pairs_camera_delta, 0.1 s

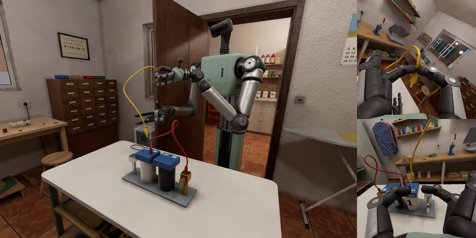R -155 9 917, -30 28 -91, -95 -2 31, 18, tips 0 -20 127, 23 102 130, 0 16 128, -23 101 131. L -118 -245 845, -96 0 -26, -18 -74 65, 0, tips 0 10 130, 23 -78 145, 0 -6 132, -23 -78 145. Base. Camera 521, 2 -97 -25

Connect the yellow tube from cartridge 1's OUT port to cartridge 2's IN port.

R: position x=-6 y=+17 z=-39 rotation rx=-1.4 ry=+0.2 rz=-0.9 grip=-5 thumb thumb_x=+0 thumb_y=+0 thumb_z=+0 index index_x=+0 index_y=+0 index_z=+1 middle middle_x=+0 middle_y=-1 middle_z=+0 ring ring_x=+0 ring_y=+0 ring_z=+0 | L: position x=+0 y=+0 z=-1 rotation rx=+0.0 ry=+0.0 rz=+0.1 thumb thumb_x=+0 thumb_y=-14 thumb_z=-10 index index_x=+0 index_y=+0 index_z=+0 middle middle_x=+0 middle_y=+22 middle_z=-17 ring ring_x=+0 ring_y=+1 ring_z=+0 | base forward=+0 left=+0 turn_left=+0.0
